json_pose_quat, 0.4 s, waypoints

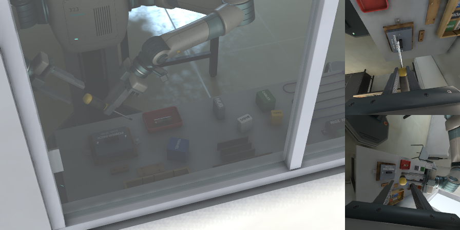R 553 -131 280, 0 71 -71, 0 71 71, 60. L 554 -34 187, 0 -67 -75, 100 0 0, 26. Base. Camera 1875 -185 1446, -68 19 -70, 28 96 -1
{"right": {"position": [0.553, -0.131, 0.280], "rotation": [0.000, 0.002, 0.924, 0.382], "gripper": 0.060}, "left": {"position": [0.554, -0.034, 0.187], "rotation": [0.252, 0.660, 0.662, -0.251], "gripper": 0.026}, "base": [0.000, 0.000, 0.000]}

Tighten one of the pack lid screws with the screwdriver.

{"right": {"position": [0.554, -0.131, 0.280]}, "left": {"position": [0.554, -0.032, 0.187], "gripper": 0.000}}
